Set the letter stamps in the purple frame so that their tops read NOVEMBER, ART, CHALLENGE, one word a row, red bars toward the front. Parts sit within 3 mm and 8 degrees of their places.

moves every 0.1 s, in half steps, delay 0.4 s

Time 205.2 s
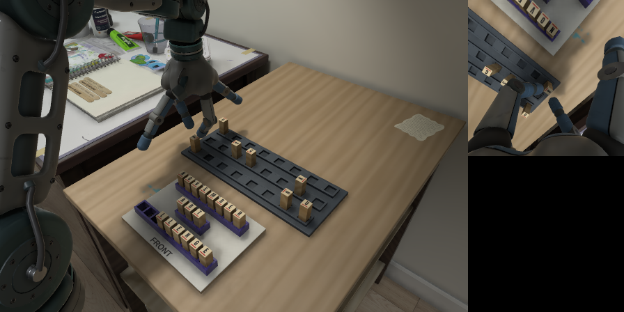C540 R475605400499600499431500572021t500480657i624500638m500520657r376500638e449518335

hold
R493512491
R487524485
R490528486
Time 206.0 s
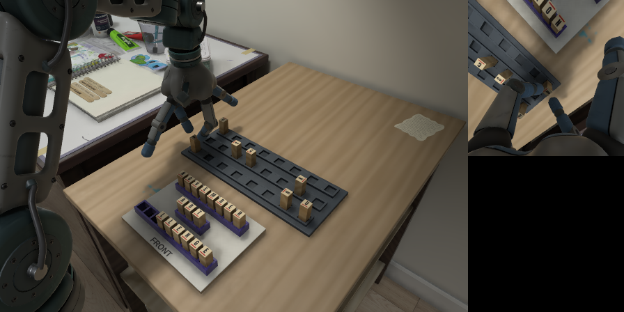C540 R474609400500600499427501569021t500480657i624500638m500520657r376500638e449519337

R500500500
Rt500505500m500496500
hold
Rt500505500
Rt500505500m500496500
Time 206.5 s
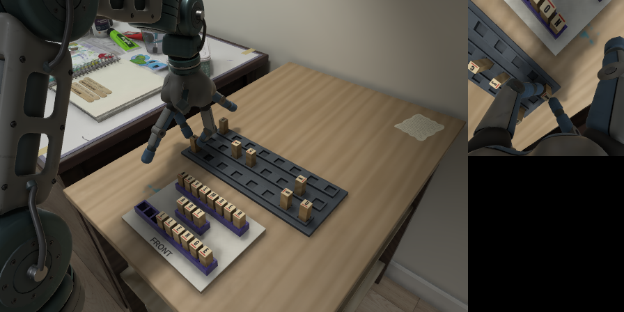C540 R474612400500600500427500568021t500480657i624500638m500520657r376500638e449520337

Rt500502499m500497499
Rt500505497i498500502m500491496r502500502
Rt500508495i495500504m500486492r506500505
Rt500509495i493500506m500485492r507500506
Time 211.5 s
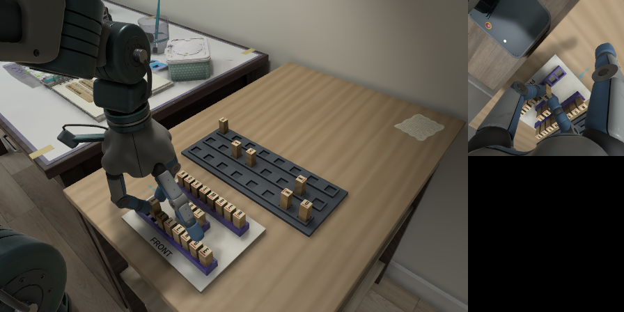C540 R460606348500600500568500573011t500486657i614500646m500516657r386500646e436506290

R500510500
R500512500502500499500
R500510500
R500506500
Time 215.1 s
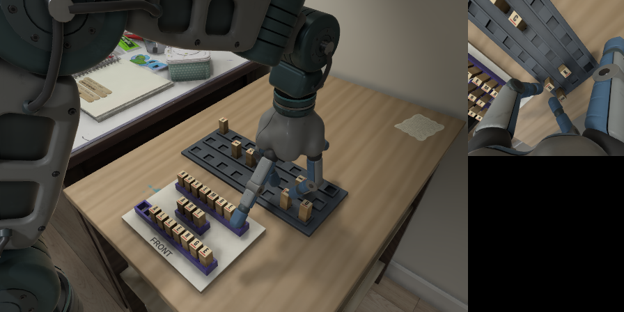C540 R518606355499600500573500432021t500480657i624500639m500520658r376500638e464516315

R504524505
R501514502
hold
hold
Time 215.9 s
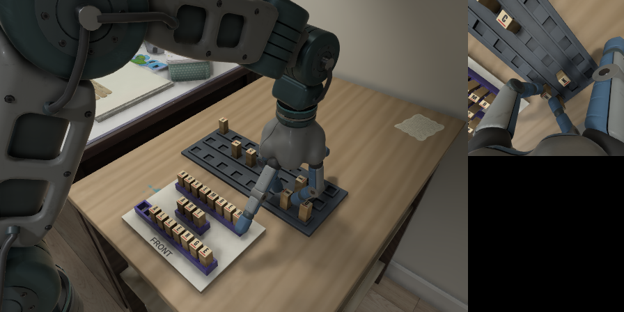C540 R520612357500600500573500432021t500480657i624500639m500520658r376500638e466518317

Rt500501500m500498499
Rt500504498i499500500m500492496r501500501
Rt500508495i496500503m500487492r504500504
Rt500510494i493500506m500484491r507500506
Rt500509495i493500505r507500506
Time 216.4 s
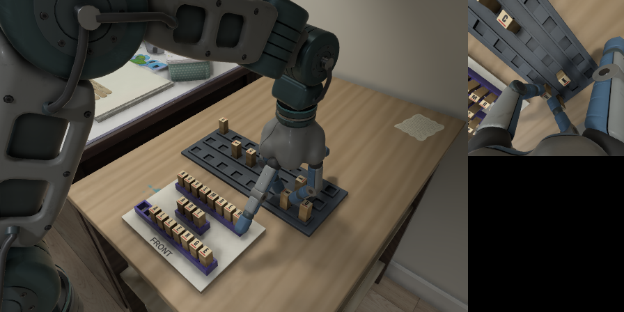C540 R519612357500600500573500432014t500484658i624500639m500516658r376500638e466518317

R500494500i493500505r507500506
R500486500i493500505r507500505
R500466500i493500505r507500505
R500440500i493500505r506500504
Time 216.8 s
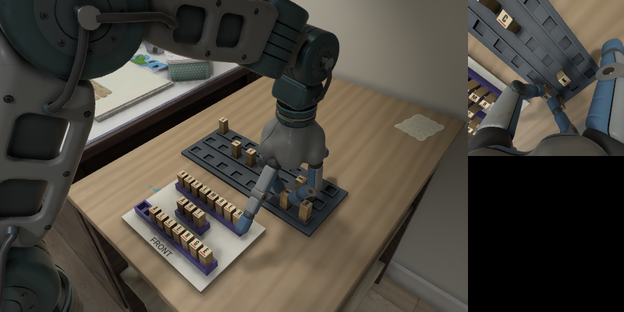C540 R519612357500600500573500432011t500485657i620500641m500515657r379500641e466518317

R491434498500494500500i493500504r507500504
R475446499500484500500i493500504r506500504e476486480
R447468496500464500500i492500504r506500503e465480471
R415486493498438501500r505500503
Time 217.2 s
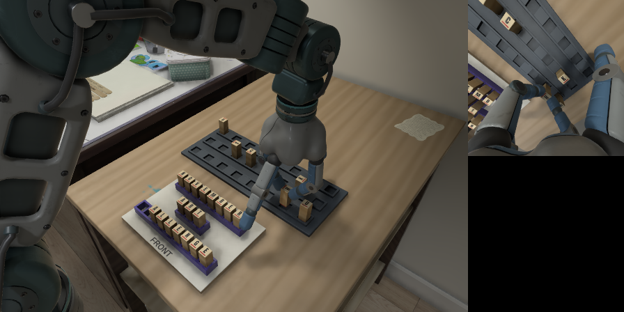C540 R519608357500600500573500432011t500485657i612500647m500515657r388500648e465517317

R391496491498422501500i495500503
R385500491498418501500i496500502r504500502
R385500489501418502500
R383500490499416502500
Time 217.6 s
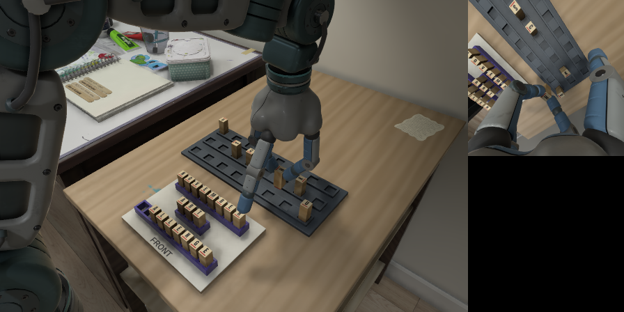C540 R514597356500600500582500442011t500485657i604500652m500515657r395500652e459513312

R383500490499416502500
R383500492499416502500i499500501r502500501
R394500493499424502500
R411500494499436502500
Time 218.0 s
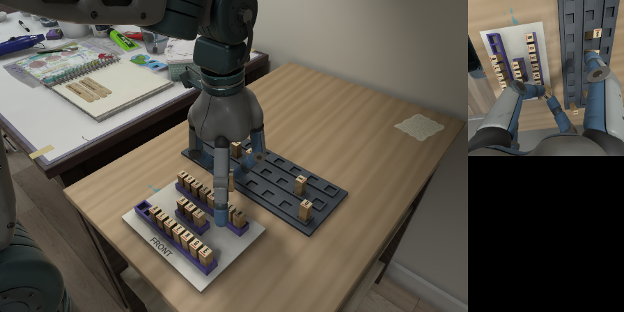C540 R491597354501600500600499497011t500485657i598500655m500515657r400500655e446508303

R434504496499454502500
R460508497499472502500
R479518500501486502500
R492530500501494502500
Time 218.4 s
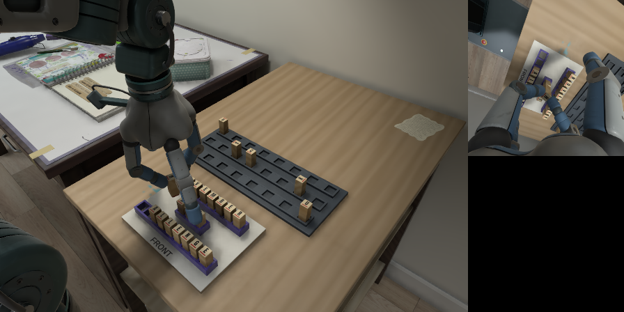C540 R467597352501600500584499554011t500485657i597500656m500515657r402500656e436506292

R498534499
R500528500
R500518500
hold
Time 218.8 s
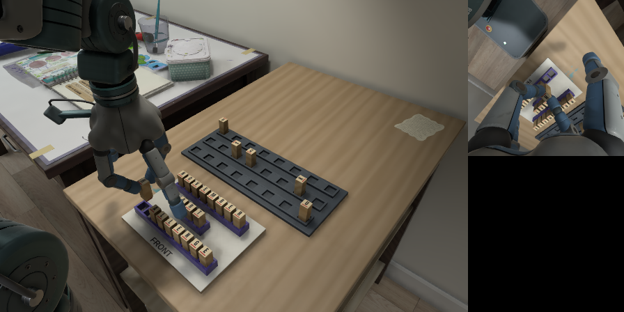C540 R457599352501600500569499572011t500485656i597500656m500515657r402500656e435506288

hold
hold
Rt500508497i507500497r495500497
Rr493500496
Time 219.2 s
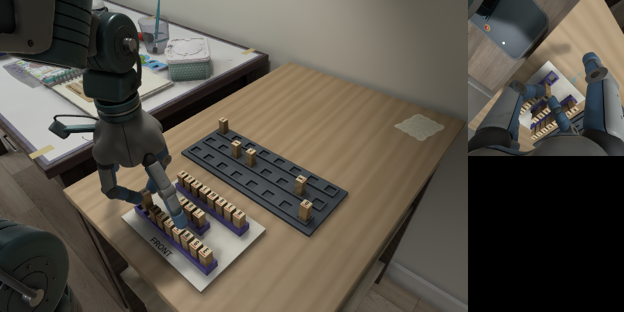C540 R457605352500600500568500573011t500485657i597500656m500515657r402500656e436506291

Ri507500496
Ri507500496r493500496
Ri506500496r494500496
Ri506500496r494500496
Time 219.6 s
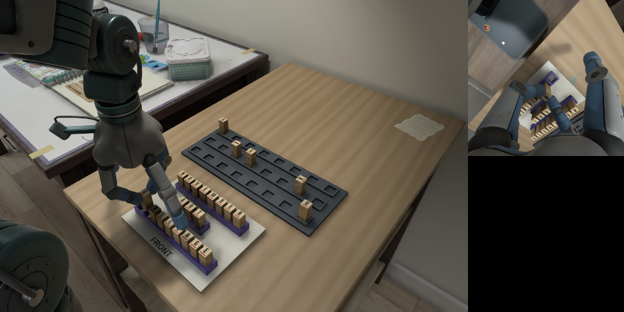C540 R457605352500600500568500573011t500485657i600500655m500514657r400500655e436506291

Ri505500496r494500496
Ri506500496r494500496
hold
hold
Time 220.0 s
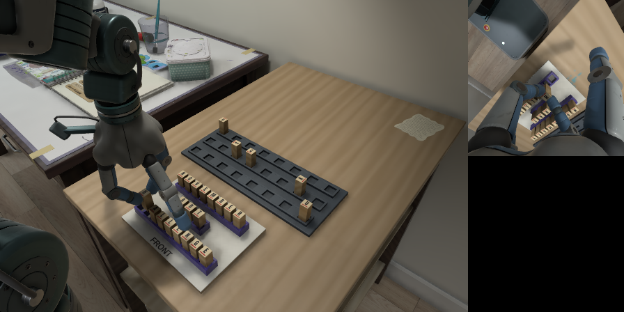C540 R457605352500600500568500573011t500485657i608500650m500515657r392500650e436506291

R500502500
R500508500
R500510500
R500512500
R499512498
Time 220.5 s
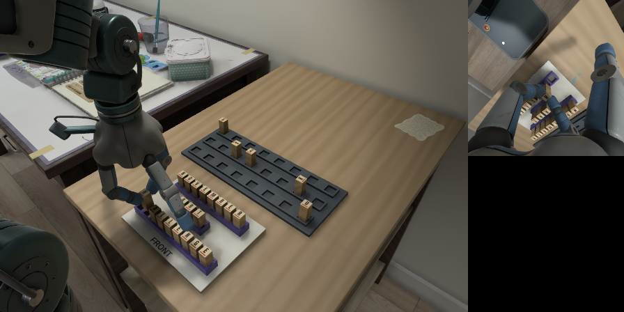C540 R457605352500600500568500573011t500485657i615500646m500515657r386500646e436506291

R499512498
R500510500
R500510500
R500512500
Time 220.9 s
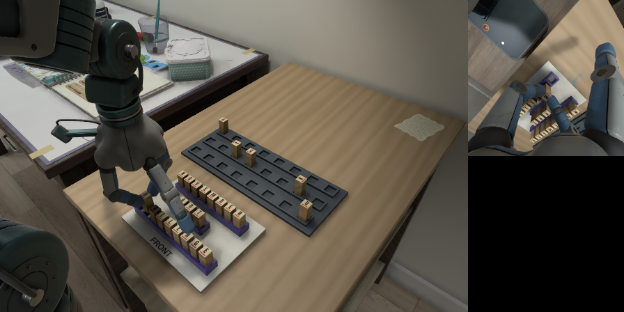C540 R457607352500600500568500573011t500485657i615500646m500515657r386500646e436506292

R500512500
R500512500
R500510500
hold
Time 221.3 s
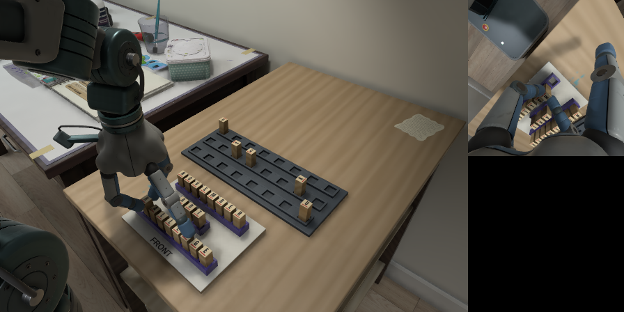C540 R457609351500600500568500573011t500485657i615500646m500515657r386500646e436506293

hold
Rt500506498i502500498m500489495r496500497
Rt500502499i501500500m500497498r499500499
Rt500499500i500500501m500501500r501500500
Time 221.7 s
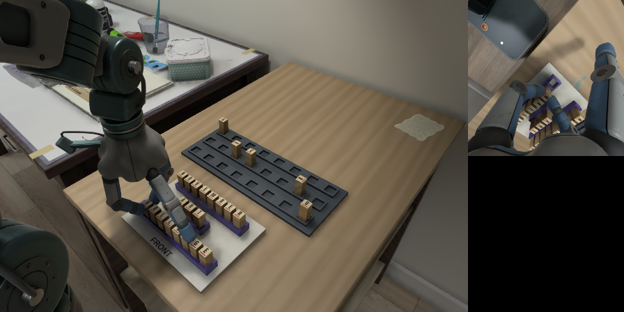C540 R457612352500600500568500573011t500485657i615500646m500514657r385500645e437506295

Rt500497500i499500501m500503500
R500502500t500496500m500503500r501500501
Rr501500501
Ri500500499
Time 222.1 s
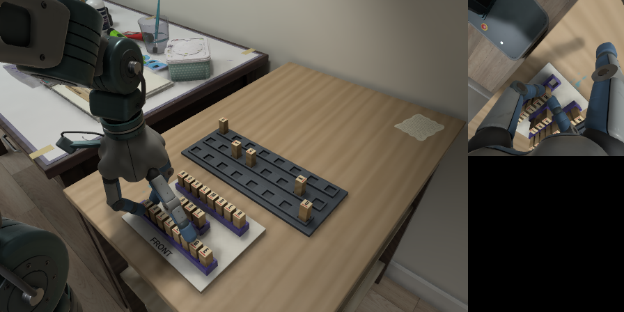C540 R457612352500600500568500573012t500484658i616500645m500515657r383500644e437506295

hold
R500498500
R500488500r502500502
R502476501
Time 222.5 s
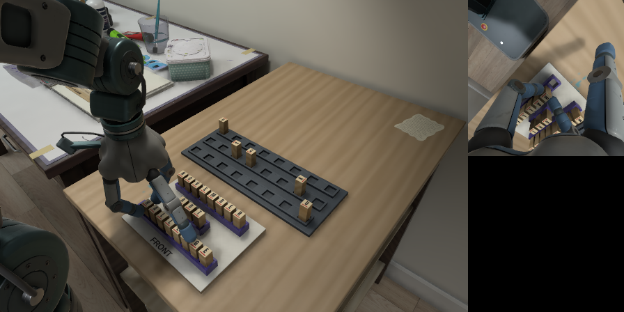C540 R457612352500600500568500573019t500481657i615500646m500518657r384500644e437506295

R515466508i503500497m500501500r497500498
R531464522i505500496r493500495
R559478539i506500494r492500494
R580492554i506500495m500501500r494500495
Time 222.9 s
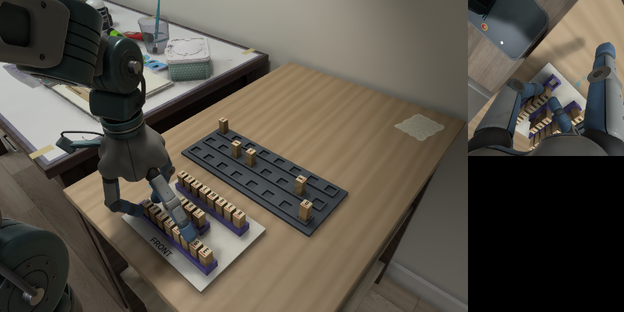C540 R457611352500600500568500573020t500480657i615500646m500519657r385500645e437506295

R590500562r497500497e548514574
R593502563r498500498
R592502561
R593502563i501500499r499500499
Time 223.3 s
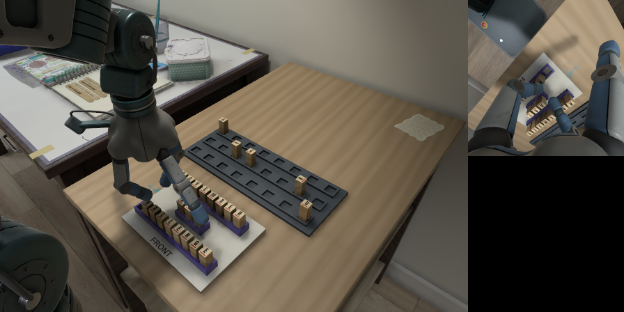C540 R463604356500600500568500573021t500480657i620500642m500519657r380500642e438506297

R590500562
R589500558
R575500551
R560502541
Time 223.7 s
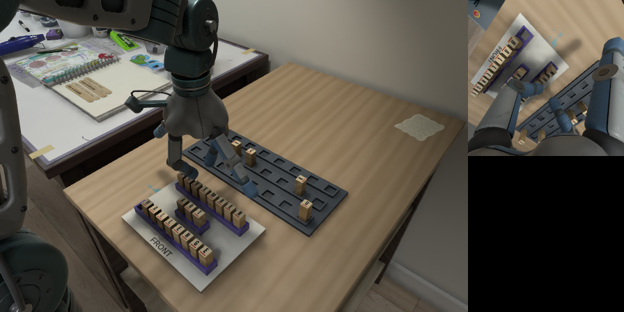C540 R483604369499600500568501573021t500480657i623500639m500520657r377500639e448510313

R539506528
R521510517
R509508508
hold
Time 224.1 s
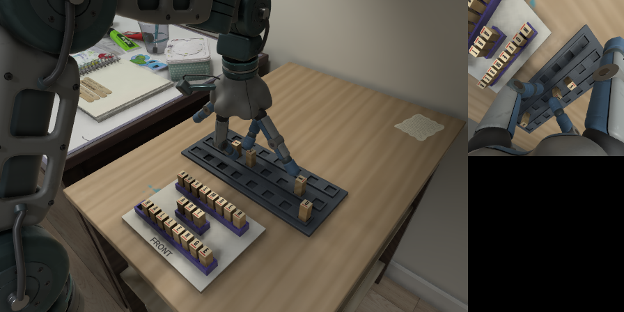C540 R501604381499600499568501573021t500480657i624500639m500520657r376500639e459518327

R500500500
hold
R498502501
R491512507
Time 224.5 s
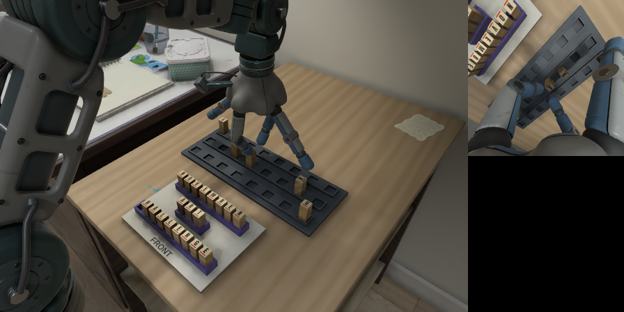C540 R506606385500600500568500573021t500480657i624500639m500520657r376500639e462521331

R487524512
R490528509
R495524504
hold
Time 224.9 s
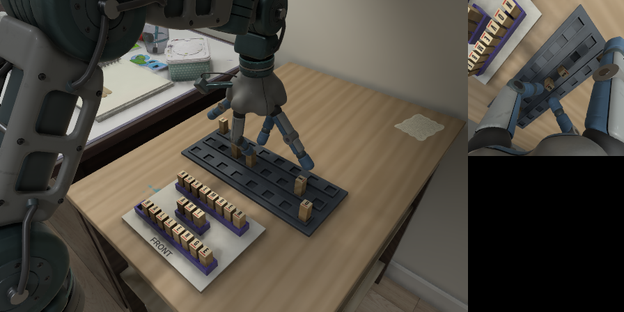C540 R506606385500600500568500573021t500480657i624500639m500520657r376500639e462521331

R500504500
hold
hold
Rt500505500m500495500
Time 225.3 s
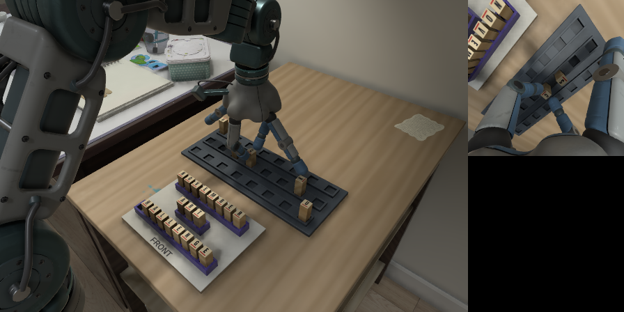C540 R504611387500600500568500573021t500480657i624500639m500520657r376500639e462522333

hold
Rt500505500m500495500
Rt500503500
Rt500504498m500494497
Rt500507496i497500503m500488494r503500503
